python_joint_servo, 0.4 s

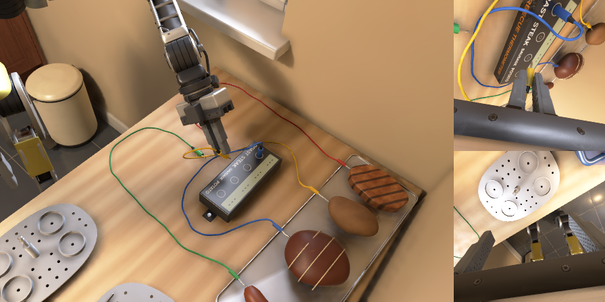R joints 105 -4 -87 63 -77 98 -112, 459 76 210, 0 0 -100, 0 -100 0, 110. L joints 64 92 -74 101 72 -39 -39, 485 510 97, 68 8 -73, 60 50 62, 10. Torso joints 384. Base. Camera 885 253 718, -50 34 -80, 49 87 6
right.servo_j([1.830, -0.072, -1.527, 1.097, -1.351, 1.709, -1.951])
right.gripper.move(0.110)
left.servo_j([1.116, 1.609, -1.293, 1.768, 1.248, -0.678, -0.686])
left.gripper.move(0.010)
torso.move(0.384)
base.move(0.000, 0.000, 0.000)

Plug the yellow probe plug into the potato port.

left.servo_j([1.156, 1.444, -1.210, 1.677, 1.265, -0.824, 0.024])
left.gripper.move(0.000)
